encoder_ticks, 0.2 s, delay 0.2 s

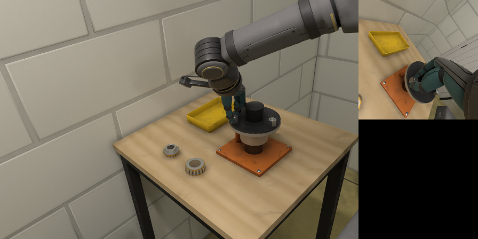R joints -17 21 11 93 -40 82 117, 473 86 126, 0 0 -100, 21 -98 0, 5, tips 13 27 104, 13 53 105, 6 36 61. Torso joints 449. Base. Camera 67 561 504, 69 -52 -51, -65 -75 -12
1855,2283,2176,3101,1594,2978,3375,5,13,27,104,13,53,105,6,36,61,449,0,0,2048

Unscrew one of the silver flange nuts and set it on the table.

1966,2060,2181,3380,1624,2478,2763,0,14,43,99,16,35,99,6,36,56,449,0,0,2048
